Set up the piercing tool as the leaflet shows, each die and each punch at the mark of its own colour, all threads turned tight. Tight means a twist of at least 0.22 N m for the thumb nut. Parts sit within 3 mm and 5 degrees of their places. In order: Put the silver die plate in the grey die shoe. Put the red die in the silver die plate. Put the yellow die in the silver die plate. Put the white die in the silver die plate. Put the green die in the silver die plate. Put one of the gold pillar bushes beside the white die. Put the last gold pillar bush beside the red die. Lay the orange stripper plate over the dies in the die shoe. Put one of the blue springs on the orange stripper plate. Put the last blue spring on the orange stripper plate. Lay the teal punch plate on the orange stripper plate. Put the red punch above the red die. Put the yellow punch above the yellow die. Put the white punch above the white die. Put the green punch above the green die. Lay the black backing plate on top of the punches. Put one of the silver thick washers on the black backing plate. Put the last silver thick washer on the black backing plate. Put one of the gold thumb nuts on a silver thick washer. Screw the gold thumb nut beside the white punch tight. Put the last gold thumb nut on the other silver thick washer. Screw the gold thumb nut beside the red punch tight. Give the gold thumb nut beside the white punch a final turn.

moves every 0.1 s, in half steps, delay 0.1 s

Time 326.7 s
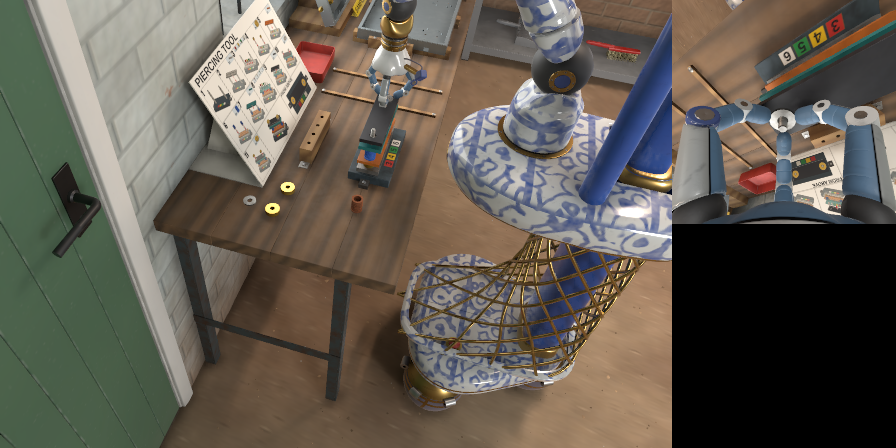C549 R547719539501600501402501479031t500475632i520511632m481511632e575588501

R484452487
R458472468
R432496451i502501501m499501501
R421510442
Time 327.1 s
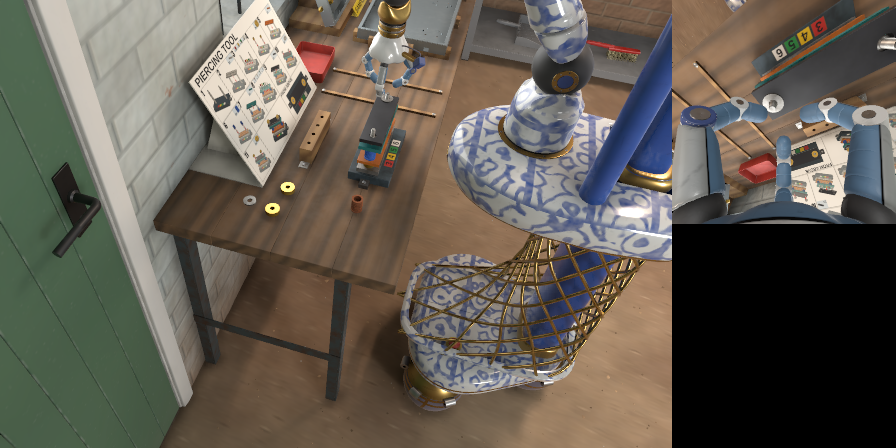C549 R543710535501600501402501479041t500471632i524514632m475514632e579585496

R421512440
R421510440
R418510439e459528465
R418510439e459532465
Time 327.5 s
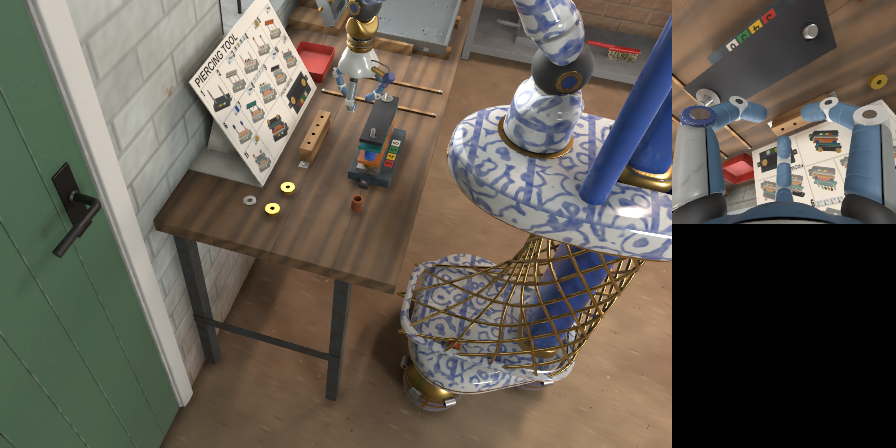C549 R525712522501600501402502478042t500471632i525514633m475514633e571590490

R421510440e463532468
R421510440e463536470
R421510440499500503500e464538472
R421510440e463542474
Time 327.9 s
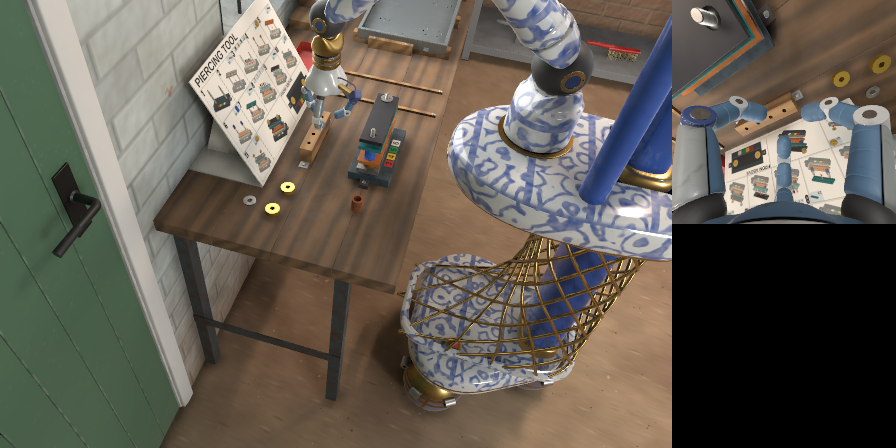C549 R507714509501600501402502478042t500471632i525514633m475514633e561598482

R420510443e463546474
R420510443498500501500
R420510443
R421512442499500503500
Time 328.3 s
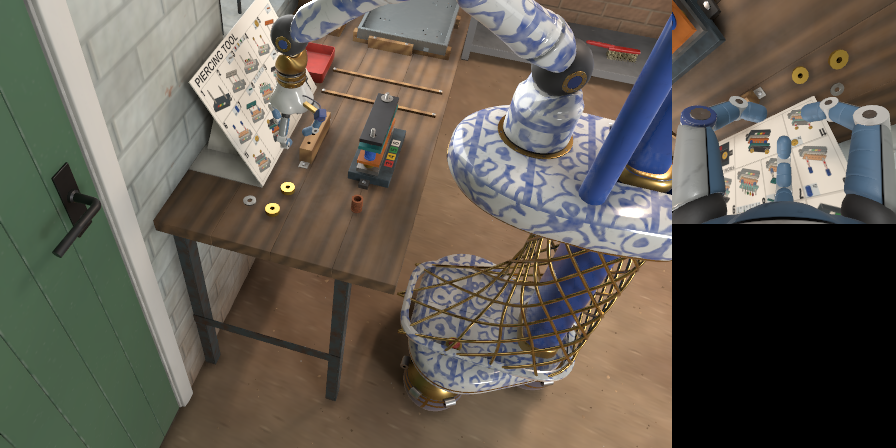C549 R489717496501600501402502479042t500471632i525514633m475514633e553609476

R421516442
R424528447
R429544454
R448566470
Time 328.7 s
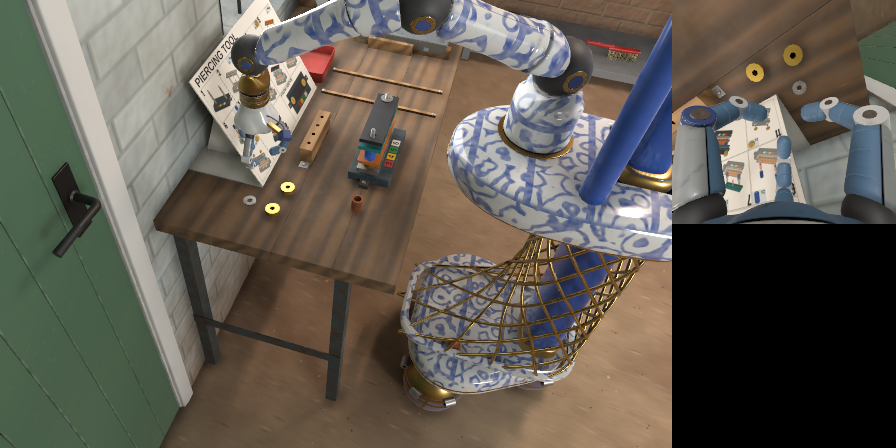C549 R471721483501600501402501478042t500471632i525514633m475514633e544625473

R468584485499502503500
R487586501
R502578510
R508558514
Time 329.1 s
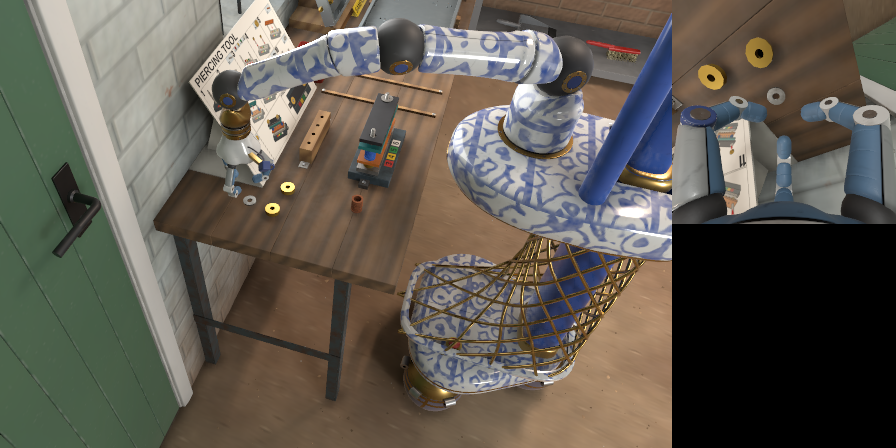C549 R463738478501600500402501479042t500471632i525514633m475515633e538645474

R507538512499500503500
R505518507
R501504502
hold
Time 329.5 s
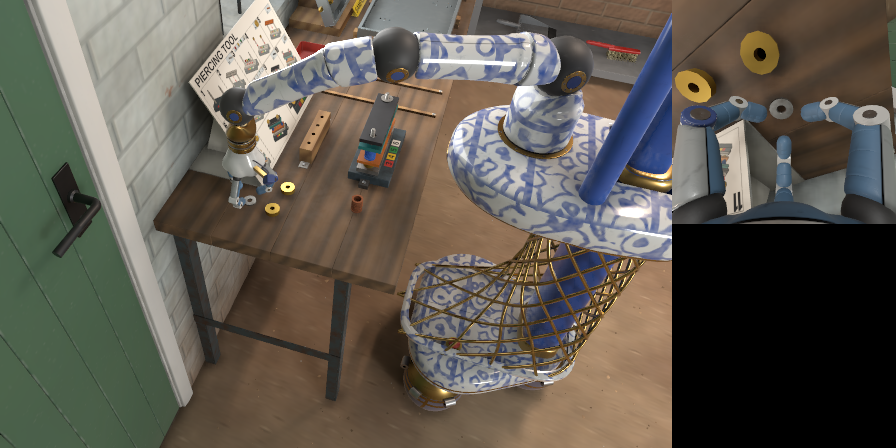C549 R465747480500600500402500479042t500471632i525514633m475514633e538648475

hold
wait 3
R503502501
R504506500
R504508500
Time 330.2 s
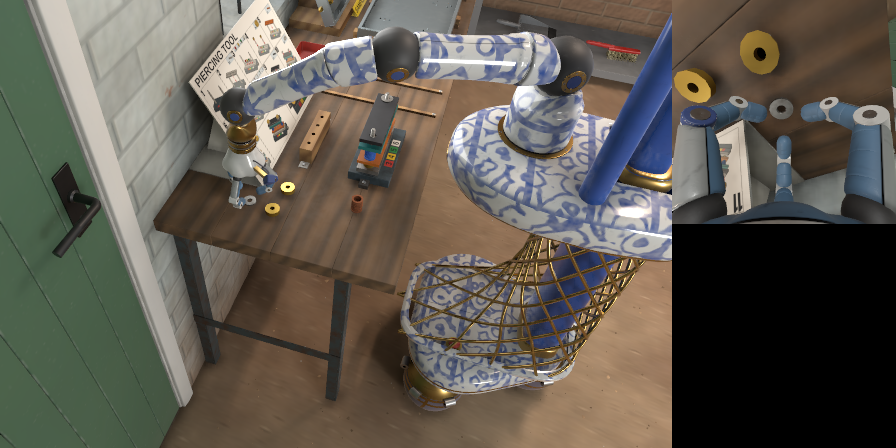C549 R465747481500600500402500479042t500471632i525514633m475514633e538648475

R504510500
R504510500
R502510499
R502510499
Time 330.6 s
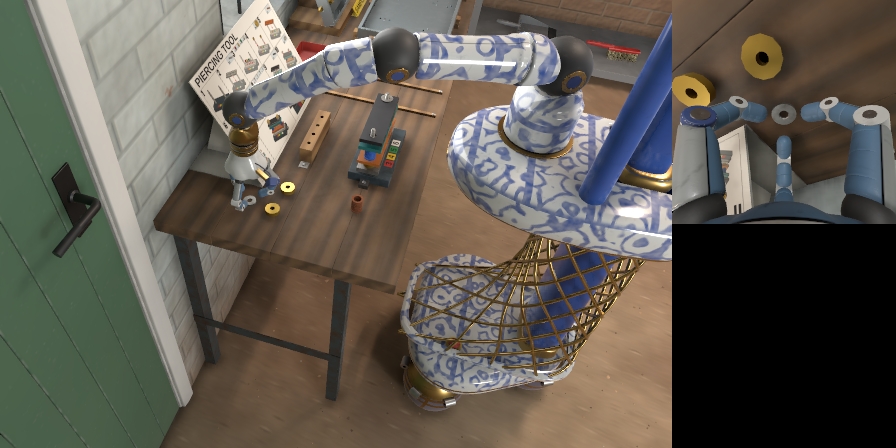C549 R466750481500600500402500479042t500471632i525514633m475514633e538648475

R501510502
R501508502
R500506500
R500506500
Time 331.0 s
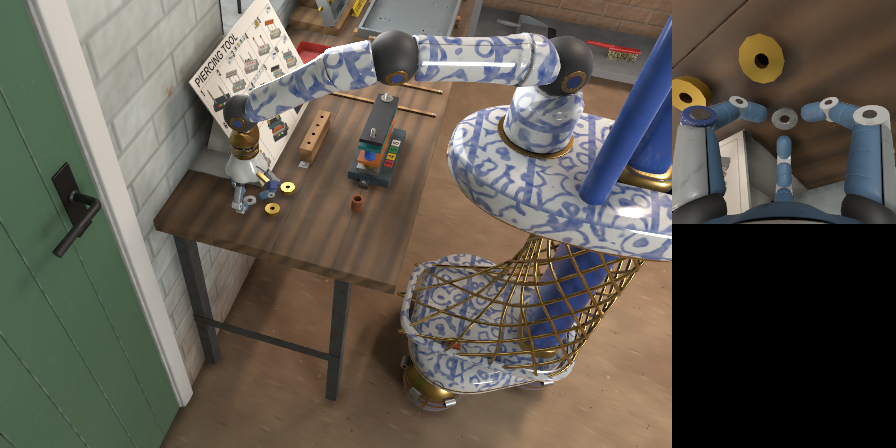C549 R466752481500600500402500479042t500471632i525514633m475514633e537650475

R500506500
R500500500
Rm499500500
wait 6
Rt500501500i499500499m501500500
Rt500505500i495498499m504498500
Ri495498500
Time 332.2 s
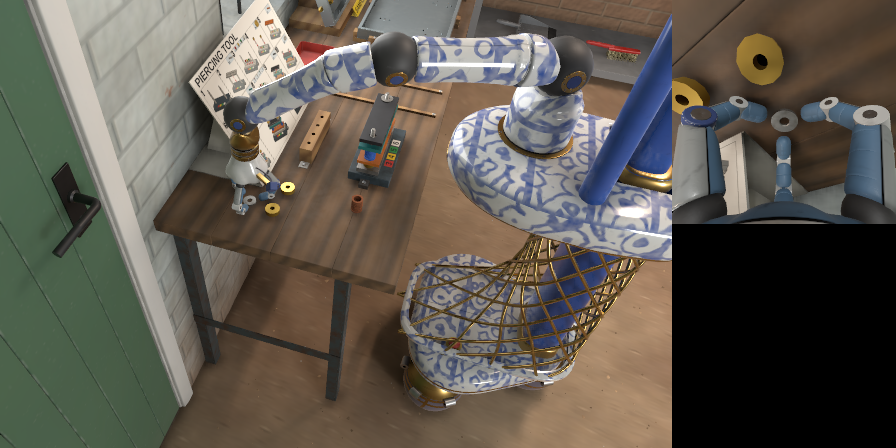C549 R466753481500600500402500479039t500473632i524514632m476514632e537650475

R500500500t500504500i496498500m504498500
Rt500503500i496497500m504498500
Ri496497500m504498500
Rt500503500i496497500m504498500
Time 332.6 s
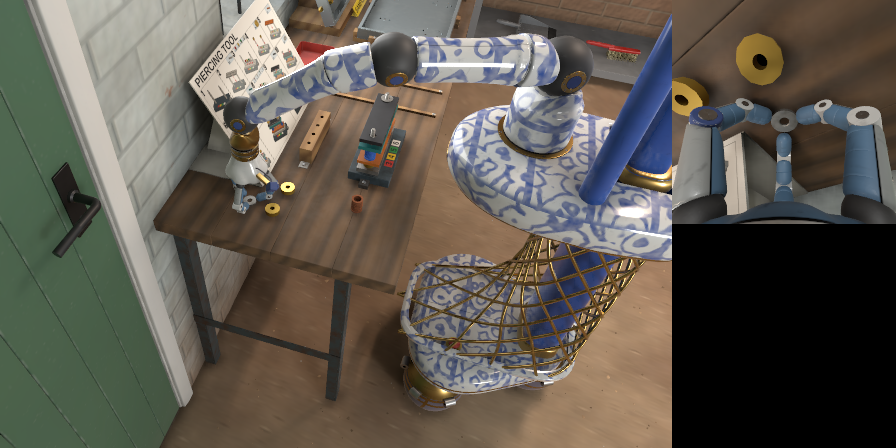C549 R466753481500600500402500479030t500477632i519511632m480512632e537651475

Rt500503500i496498500m504498500
Rt500503500i496498500m504498500
Rt500499500i499499499m501499499
R500502500t500501498i496498497m504498497
Rt500502498i496497497
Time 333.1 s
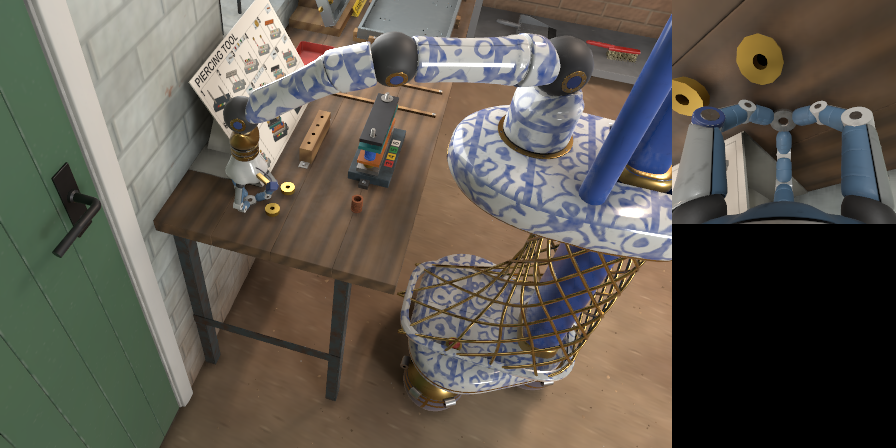C549 R466753481500600500402500479024t500478633i517509633m483510633e537650475

Ri496498498
hold
Rt500503499i496498498
Rm504498498
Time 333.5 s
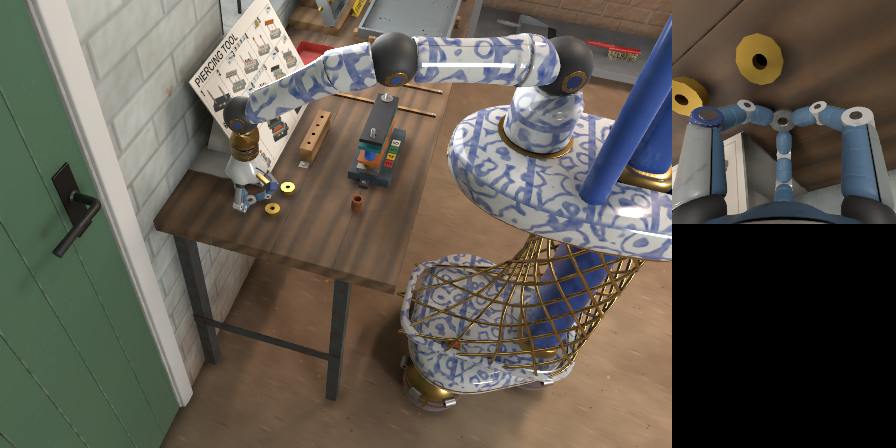C549 R466753481500600500402500479023t500478632i516509632m484510632e537651475

hold
R500500500
R500494500
R500486500
R497476497
R492466490
R491446484
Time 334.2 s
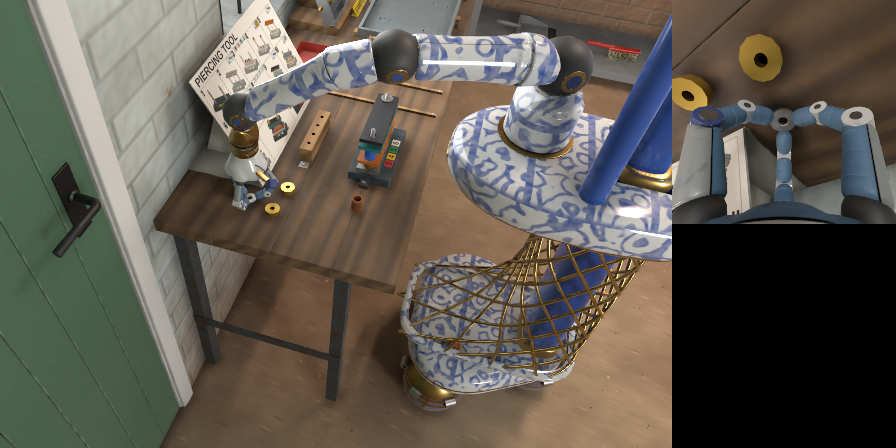C549 R466750480500600500402500479023t500479632i516509632m484510632e538649475

R494424481
R518420492
R551426509t500503498i496496497m503497498
R577440524499498498500
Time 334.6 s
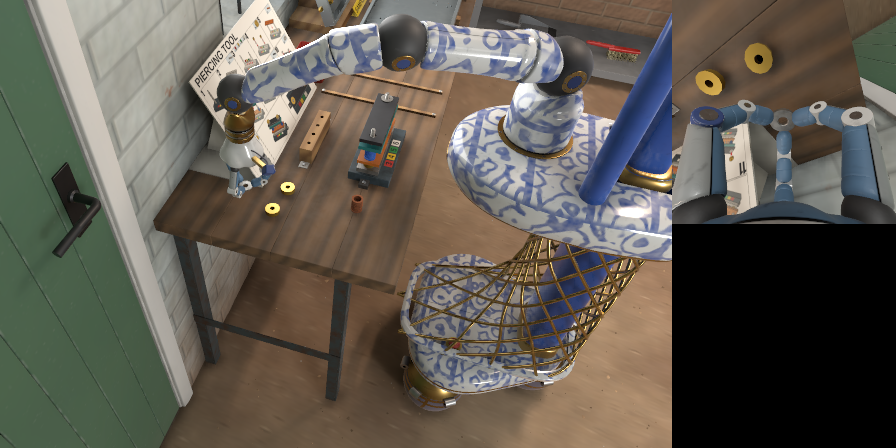C549 R466735477500600500402500479023t500479632i516509632m484510632e540638472

R591456536
R593468541
R596470542
R596470542e551426509
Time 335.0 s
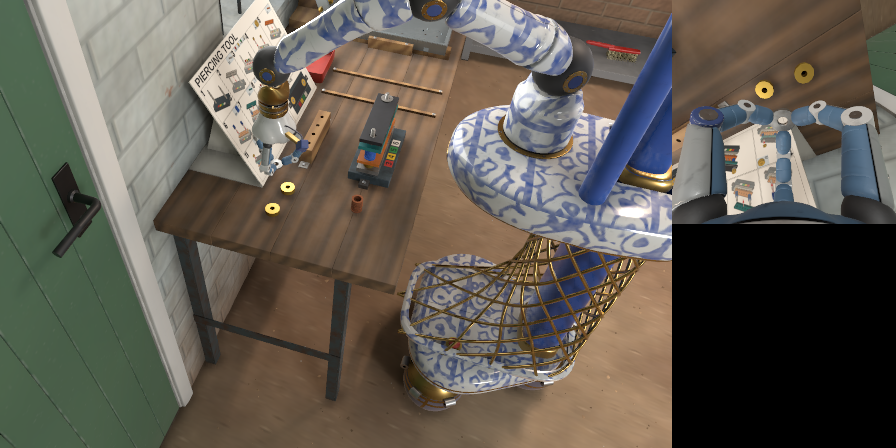C549 R484725484499600499402499478023t500478632i516508632m483509632e550614473

R596470542
R594470543
R594470543502500499500
R595470545
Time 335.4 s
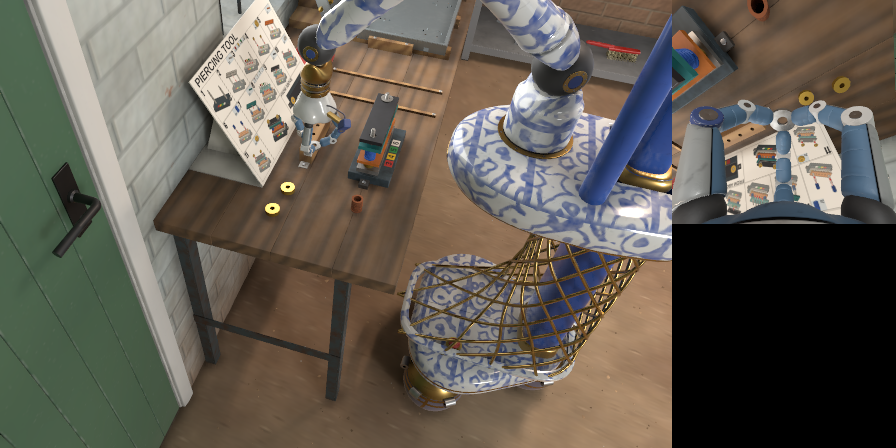C549 R505718493499600499402499478023t500478632i516508632m483509632e562598477

R595470545
R589472541
R583476537
R563490530
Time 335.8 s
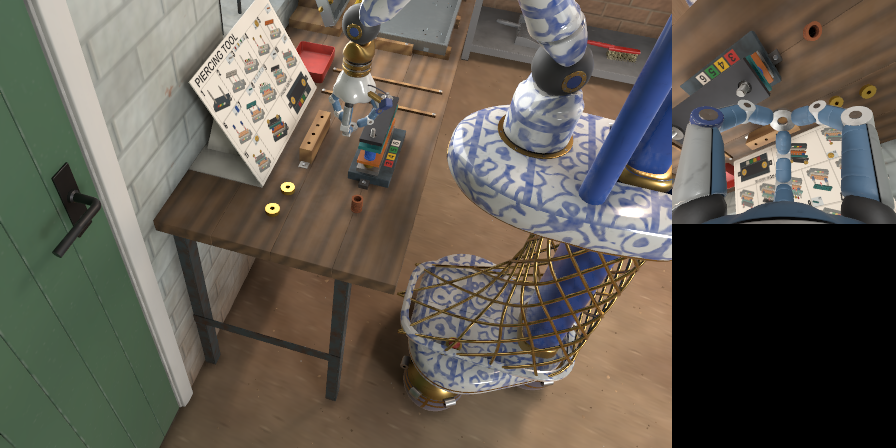C549 R526711502499600500402499478023t500478632i516508632m483509632e576586482

R538510519
R516516508501498497500
R505510502
hold
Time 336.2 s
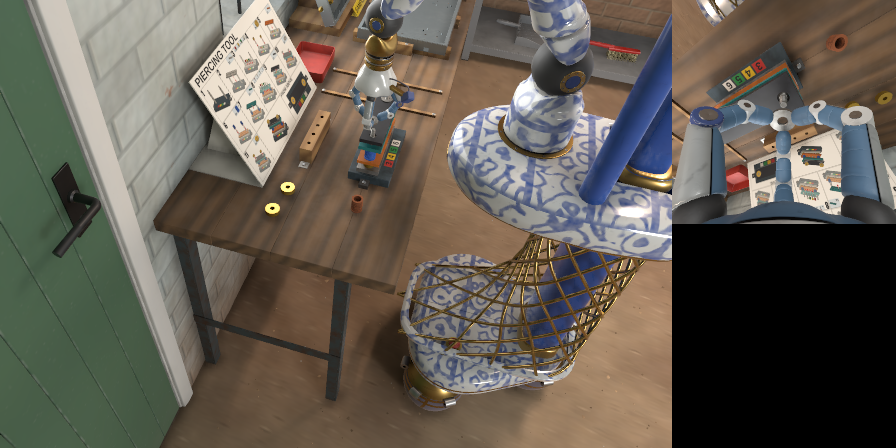C549 R535711507499600500402499478023t500478632i516508632m483509632e580584485

hold
hold
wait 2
R504506494497500499500
R506514489
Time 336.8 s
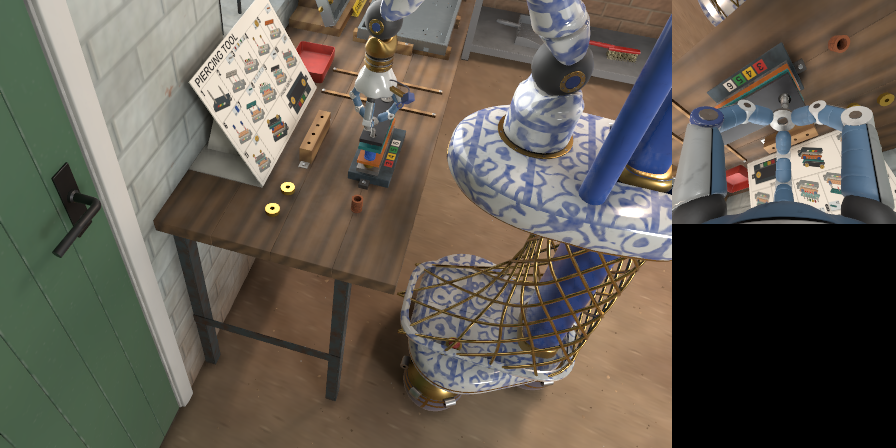C549 R535712506500600500403500478023t500478632i516508632m483509632e580584485

R504516490i496498498m503498499
R502516495
R502518499
R500518500
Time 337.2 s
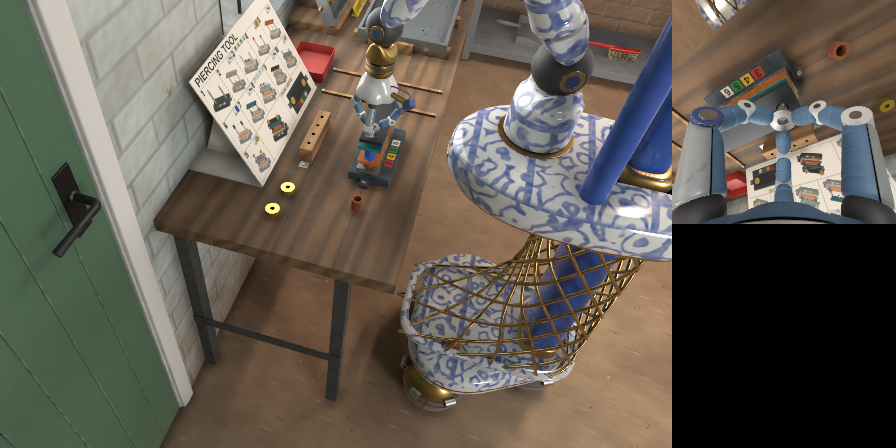C549 R536715505501600499403500478023t500479632i516508632m483509632e578585485

R499516498
R500514500
R500510500
hold
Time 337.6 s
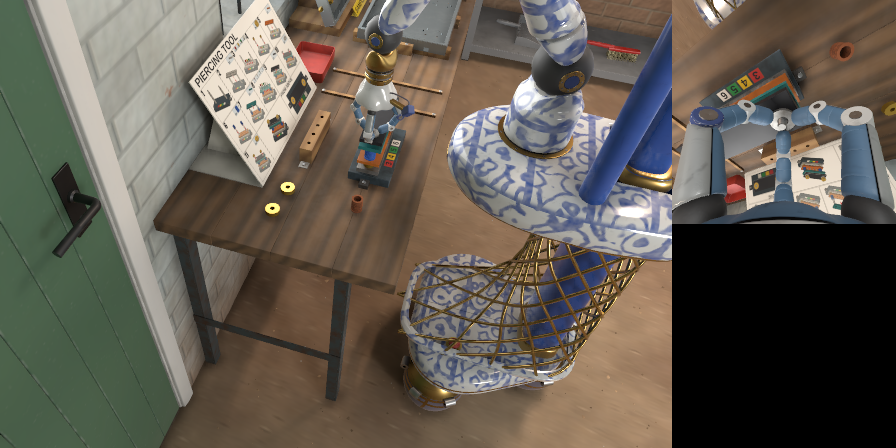C549 R536719505501600499403500478023t500479632i516508632m483509632e575587485

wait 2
Rt500502499i498499499m502499499
R500500500t500499500i499500500m501500500
Ri501501500m499501500
Rt500498500i502501500m498501500
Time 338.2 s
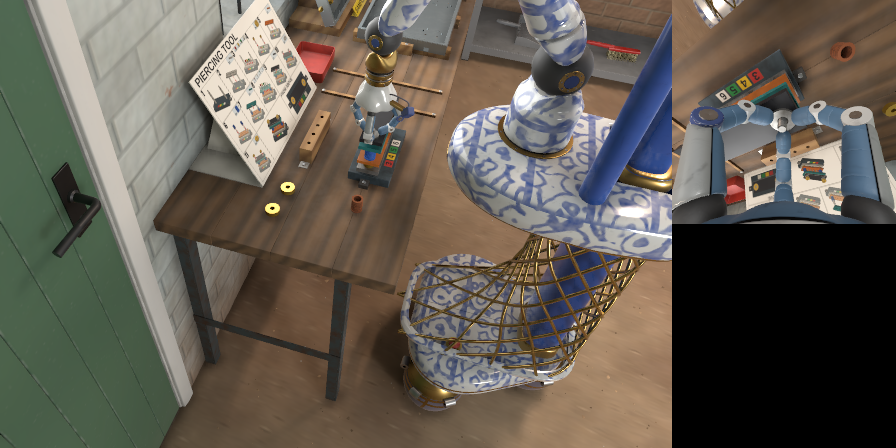C549 R536720505500600499403500478023t500478632i516508632m483509632e574587486

Rt500496500i505503500m496502500
R501498502t500496500i506504500m494503500
R501484502
R500468500m497502500
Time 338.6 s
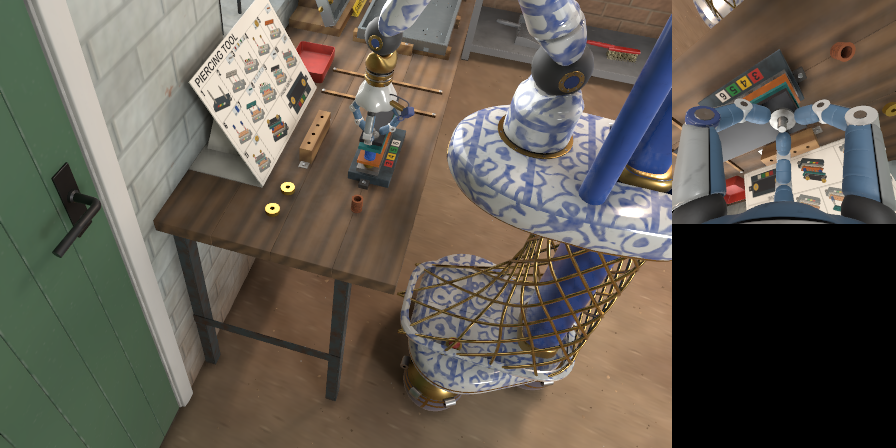C549 R536719505500600499403500478033t500474632i521512632m479512632e576586485

R497454499500504500500
R490448498499508498500t500498500i502501500m499501500
R465472489499516498500t500495500i504503500m496503500e498502479
R438506481500522500500
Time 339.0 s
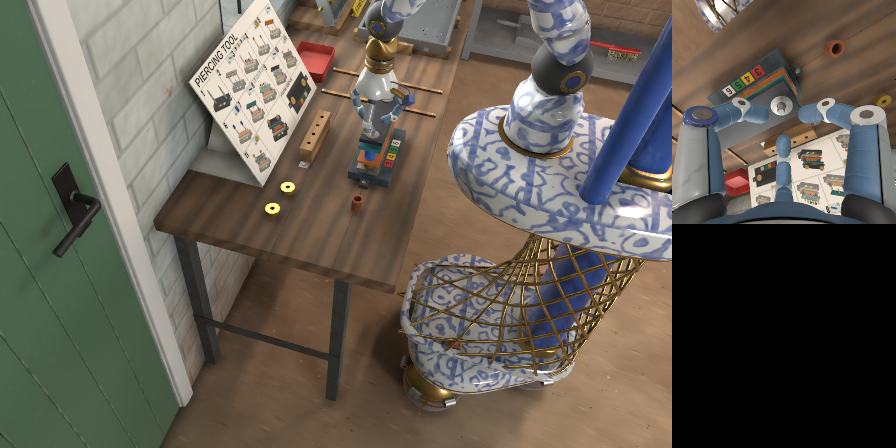C549 R535710504500600499402500481037t500473632i523513632m477513633e581583484

R422532474500524500500
R419546473500522500500
R419550473500522500500t500500501
R420552475501522502500
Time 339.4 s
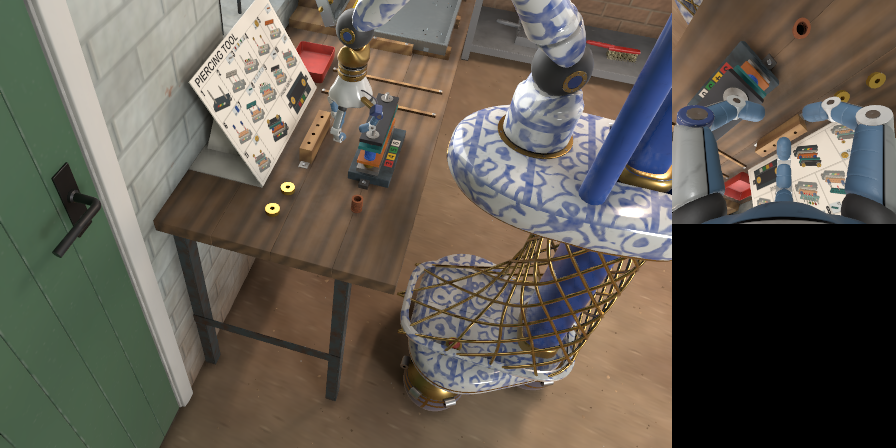C549 R520715500501600499400501498046t500469632i526516632m473515633e569592479

R420552475501522502500
R420552475501522502500
R422554474501522502500
R427554476499522503500
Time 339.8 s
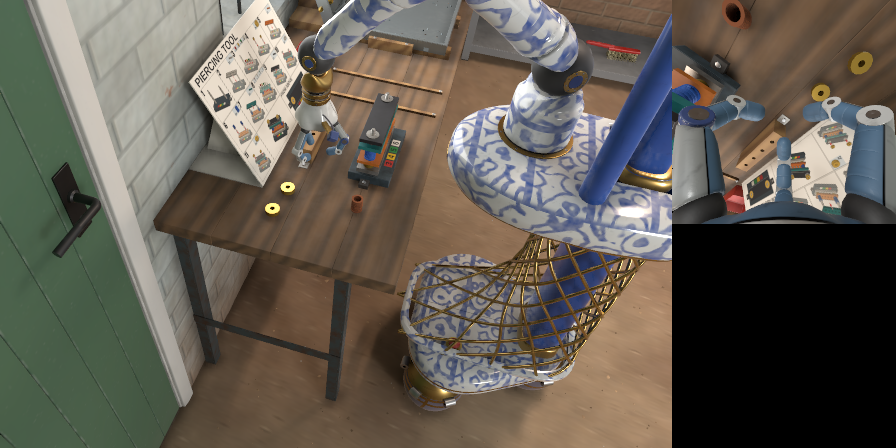C549 R500728493502600500401501517046t500469633i527516632m473516633e552610473

R443558483499518503500
R460560488499514503500
R478552494499510503500
R493538499
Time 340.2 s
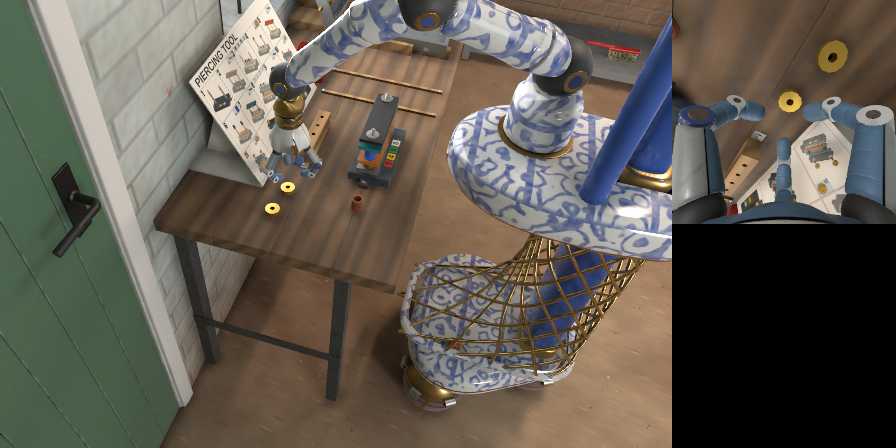C549 R489739490501600500404501528046t500469633i527516632m473516633e546622472

R500518500501502502500
R500504500
hold
hold
